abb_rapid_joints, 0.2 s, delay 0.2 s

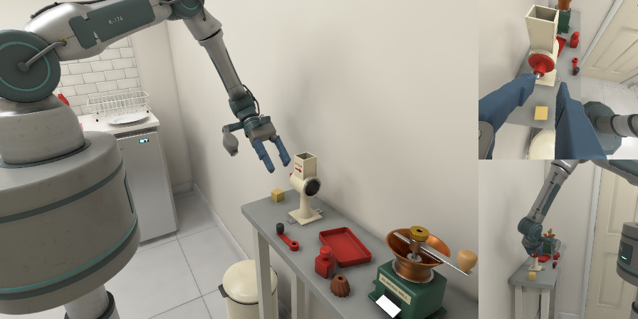R joints -12 67 88 -55 60 -21, 586 -63 138, -9 -74 -67, -98 20 -9, 40. Torso joints 436. Camera 82 -718 520, 47 79 -39, 84 -54 -8
MoveAbsJ [-11.7,66.5,87.9,-54.5,59.6,-21.2], vmax, fine, tool0;
g_MoveTo 40.4;
Set_torso [436.3];

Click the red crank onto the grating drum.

MoveAbsJ [-6.0,56.2,97.8,-41.8,46.4,-39.4], vmax, fine, tool0;
g_MoveTo 40.9;
